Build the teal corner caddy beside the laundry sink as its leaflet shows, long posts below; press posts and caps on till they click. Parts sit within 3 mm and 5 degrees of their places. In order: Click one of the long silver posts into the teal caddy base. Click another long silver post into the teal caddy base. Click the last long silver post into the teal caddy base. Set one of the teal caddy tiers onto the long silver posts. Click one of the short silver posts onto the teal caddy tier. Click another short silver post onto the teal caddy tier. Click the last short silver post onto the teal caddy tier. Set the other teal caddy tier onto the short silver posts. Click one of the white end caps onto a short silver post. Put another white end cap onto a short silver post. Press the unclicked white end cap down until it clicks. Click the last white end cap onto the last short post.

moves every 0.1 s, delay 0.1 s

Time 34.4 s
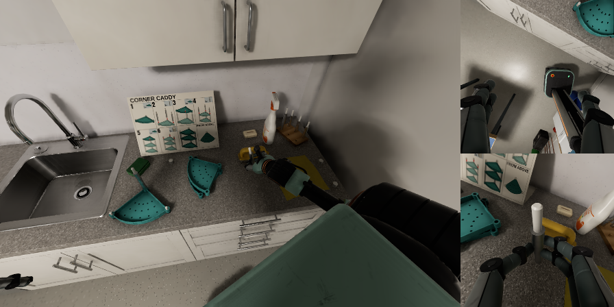C548 R518651373471562573581476553009t500487644i512515646m488512646e594614276 L378608250500600500585500553126t500575645i512426647m488426647e379506184 E468548

R460497488497482502500
R461497488497482502500
R463497488497481502500
R463497487497481502500
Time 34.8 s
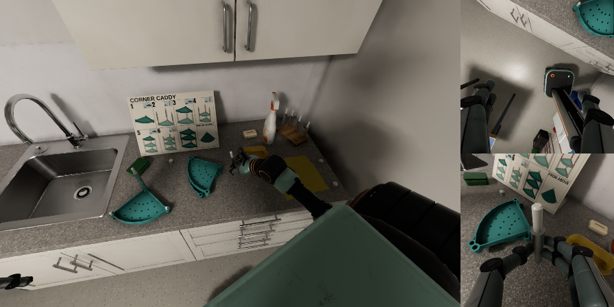C548 R497650367449564557561481577009t500487644i512515646m488512646e580623275 L378608250500600500585500553126t500575645i512426647m488426647e379506184 E468548

R465497486497481502500
R466496486496481502500
R467496485497482502500
R467497484497482502500
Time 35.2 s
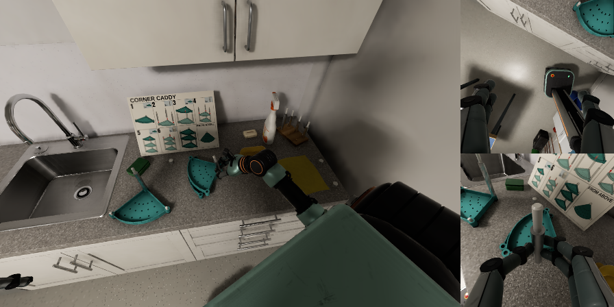C548 R483649361435565540541486590009t500487644i512515646m488512646e572626277 L378608250500600500585500553126t500575645i512426647m488426647e380506184 E468548

R467497483497481502500
R468497483497481503500
R468497483497481503500
R470497483497482502500
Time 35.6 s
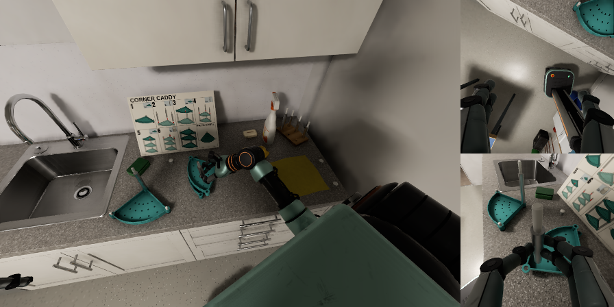C548 R466648352424563514511491599009t500487644i512515646m488512646e555630281 L378608250500600500585500553126t500575645i512426647m488426647e380506184 E468548

R470497482497482502500
R471498483497482501500
R471498482497481501500t500524487i500477489
R472499482498482502500
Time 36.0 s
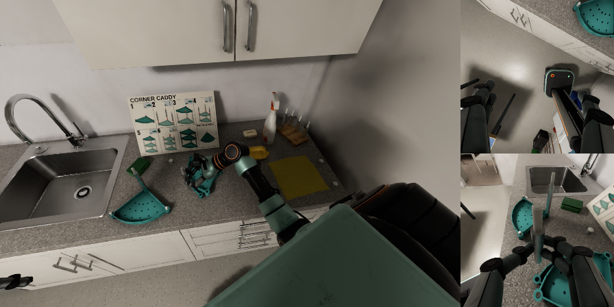C548 R452647344422562489483496599009t500487644i512515646m488512646e539629285 L378608250500600500585500553126t500575645i512426647m488426647e380506183 E468548

R473499483498482502500
R474499483497482501500
R475500484497482501500
R477502485498482501500
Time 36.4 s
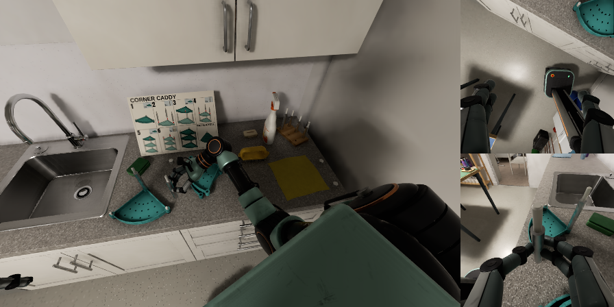C548 R442648337426559469461498592009t500487644i512515646m488512646e529627288 L378608250500600500585500553126t500575645i512426647m488426647e380506183 E468548

R480503487499482501500
R485505490499484501500
R490508493499488500500
R496512496500492500500
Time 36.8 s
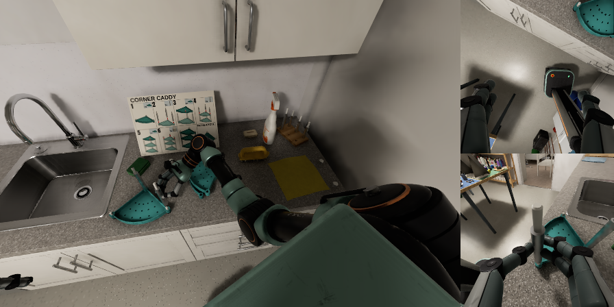C548 R433650332435557450438500579009t500487644i512515646m488512646e517621294 L378608250500600500585500553126t500575645i512426647m488426647e380506183 E468548

R501510498500496500500
R502504499
hold
hold
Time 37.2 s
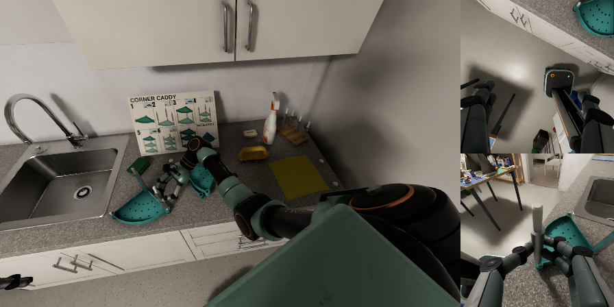C548 R432654331438557446434500575009t500487644i512515646m488512646e514618297 L378608250500600500585500553126t500575645i512426647m488426647e380506183 E468548

hold
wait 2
R503499501
hold
hold
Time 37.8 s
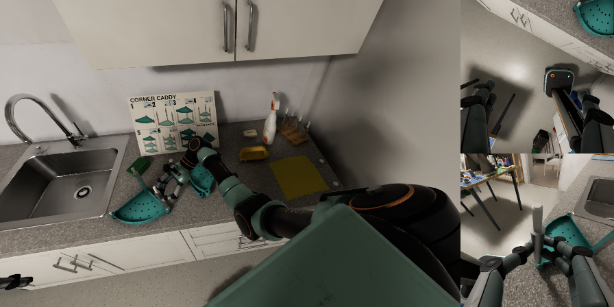C548 R433654331438557446434500575009t500487644i512515646m488512646e514618297 L378608250500600500585500553126t500575645i512426647m488426647e380506183 E468548

hold
R502499499501500500500
R503500500502500501500
R503501500502500502500t500523488i500477488m500480490
R502503499
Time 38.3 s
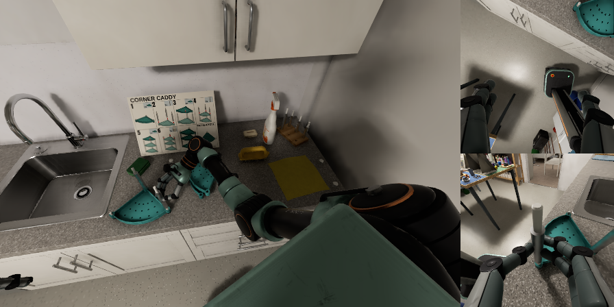C548 R433654331438558447434499575009t500487644i512515646m488512646e515619296 L378608250500600500585500553126t500575645i512426647m488426647e380506183 E468548

R502505499
R501505500
R501504500
R501504500
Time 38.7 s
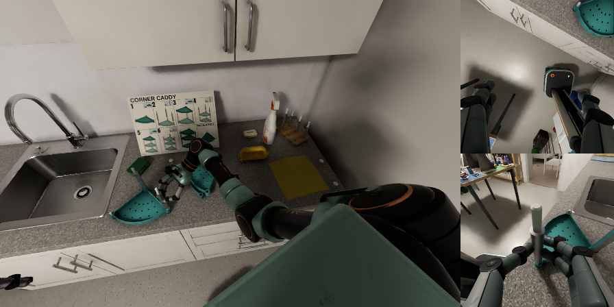C548 R433656331437558448434497575009t500487644i512514646m488512646e515619296 L378608250500600500585500553126t500575645i512426647m488426647e380506183 E468548

R502505499
R502504500
R502504500
R501505500
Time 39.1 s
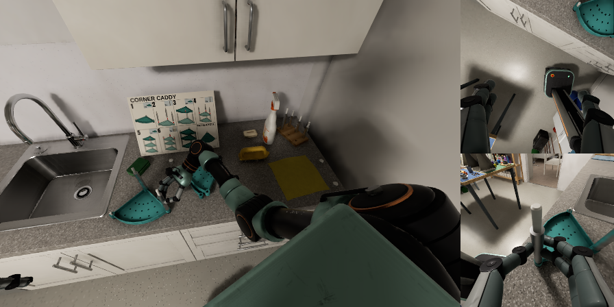C548 R433658331437558447434497575009t500487644i512514646m488512646e515619296 L378608250500600500585500553126t500575645i512426647m488426647e380506183 E468548

R502507499
R502509499
R502511499
R502513499
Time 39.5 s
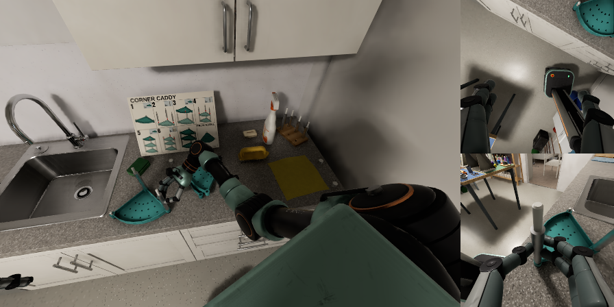C548 R432659332437557448434496575009t500487644i512515646m488511646e514618298 L378608250500600500585500553126t500575645i512426647m488426647e379506184 E468548

R500500501500500500500t500525486i500479491m500481491
R501500500500500499500
hold
hold
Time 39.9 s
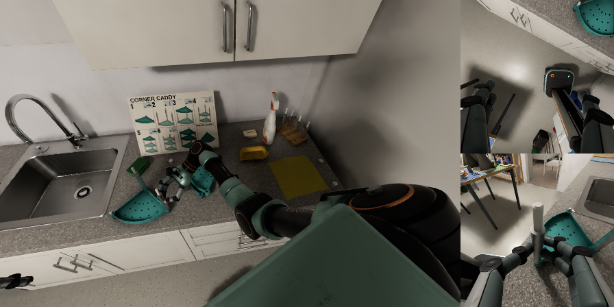C548 R433659332437557447434496575009t500487644i512515646m488511646e514618298 L378608250500600500585500553126t500575645i512426647m488426647e380506184 E468548

hold
R501501499
Rt500524487i500480491
R502500499500500499500t500512495i500490496m500491496
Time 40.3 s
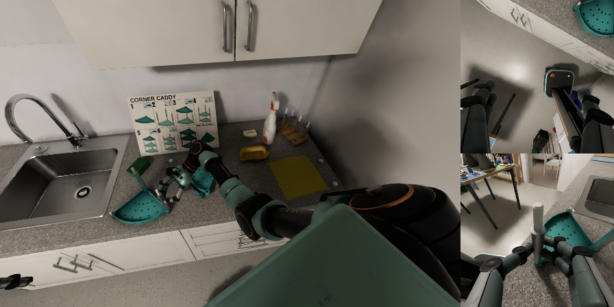C548 R433659332437557447434496575009t500487644i512515646m488512646e515618297 L378608250500600500585500553126t500575645i512426647m488426647e380506184 E468548

R502499498t500499500i500500501m500500501
Rt500498500i500501500m500502500
Rt500497500i500502500m500502500
R501499499t500497499i500504499m500503499
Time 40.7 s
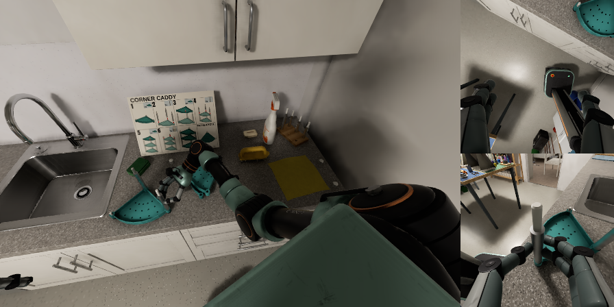C548 R433659331438558448434497575013t500485645i512517647m488513646e515619296 L378608250500600500585500553126t500575645i512426647m488426647e380506183 E468548

Rt500493500i500506499m500508500
Rt500493501i500506500m500510500
Ri500503500m500508500
Rm500503501
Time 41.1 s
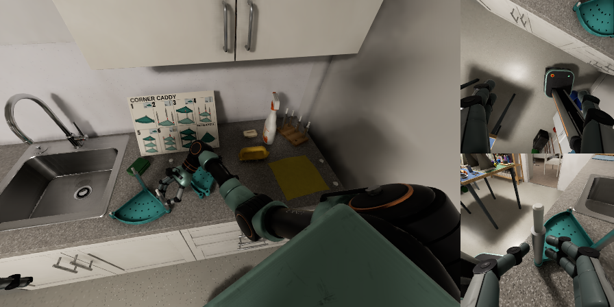C548 R433659331438558447434497575026t500478645i512522646m488521646e515619296 L378608250500600500585500553126t500575645i512426647m488426647e380506183 E468548

R507494504
R514488510
R523485516500504500500
R531484521500509500500
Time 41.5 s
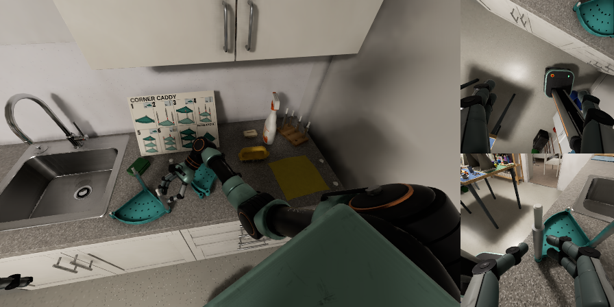C548 R437655334437558448435497576028t500477645i512522646m488523647e517619298 L378608250500600500585500553126t500575645i512426647m488426647e380506183 E468548

R538490524500513500500t500499500
R542498525500516501500
R544503525500517501500
R544504525500518501500
